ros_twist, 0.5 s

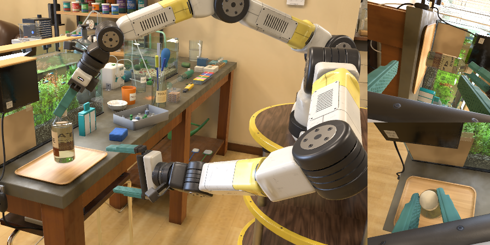R 803 294 928, 51 23 -83, 41 -91 0, 31. L 593 351 806, 97 -17 -17, 17 -3 98, 110. Camera 121 1179 1281, 30 -89 -33, -94 -33 4

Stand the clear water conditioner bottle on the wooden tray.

right_twist: {linear: {x: 0.000, y: 0.001, z: -0.026}, angular: {x: -0.01, y: 0.00, z: 0.00}}
right_gripper: {position: 0.060}
left_twist: {linear: {x: -0.001, y: 0.000, z: 0.000}, angular: {x: 0.00, y: 0.00, z: 0.00}}
left_gripper: {position: 0.110}
